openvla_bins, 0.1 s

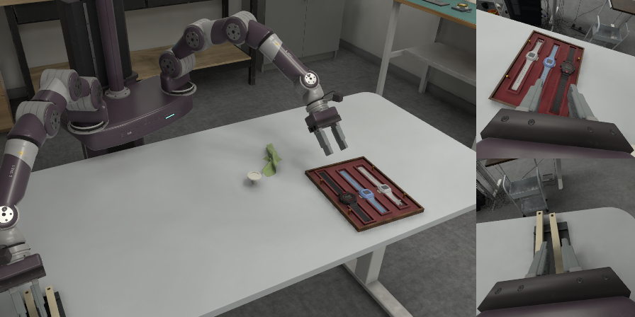R -431 335 971, 38 91 -15, -85 28 -44, 26. L 298 -31 1403, 38 91 -13, -84 29 -46, 50. Base. Camera 869, 1 -83 -56

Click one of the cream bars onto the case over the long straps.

128 132 130 128 127 128 70 128 128 128 128 128 128 135 128 128 128
